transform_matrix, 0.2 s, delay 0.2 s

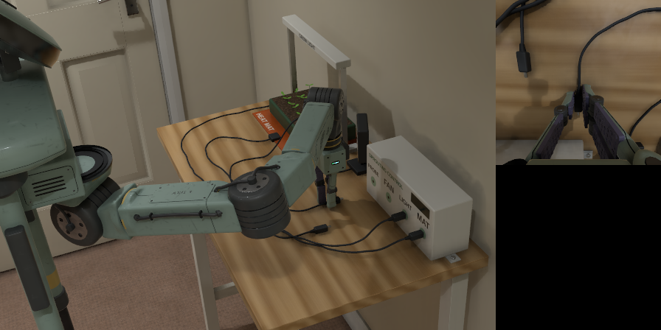R 752 42 841, 0 0 -100, 1 100 0, 13. Camera 208 -1187 1811, 24 81 -54, 94 -34 -9
matrix: -1.000 0.006 0.002 0.752 0.006 1.000 0.004 0.042 -0.002 0.004 -1.000 0.841; gripper: 0.013

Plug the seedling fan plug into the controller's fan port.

matrix: -1.000 0.002 0.002 0.766 0.002 1.000 0.004 0.000 -0.002 0.004 -1.000 0.877; gripper: 0.000
